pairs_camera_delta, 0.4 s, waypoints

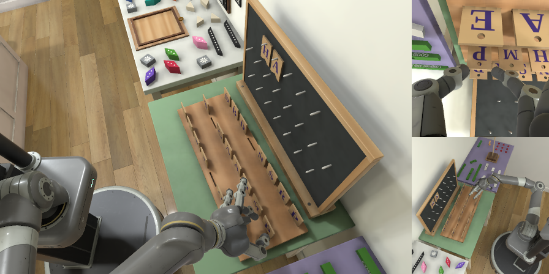R 140 244 714, 67 17 72, -36 -78 51, 38, tips 0 -31 176, 30 123 159, 0 30 178, -30 124 157. Base. Camera 851, -8 -53 -85

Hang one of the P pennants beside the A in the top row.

position x=+16 y=+4 z=+21 rotation rx=-0.5 ry=+0.0 rz=+0.1 grip=-4 thumb thumb_x=+0 thumb_y=+4 thumb_z=+0 index index_x=+0 index_y=+2 index_z=-2 middle middle_x=+0 middle_y=-3 middle_z=+0 ring ring_x=+0 ring_y=+0 ring_z=+0 | base forward=+0 left=+0 turn_left=+0.0
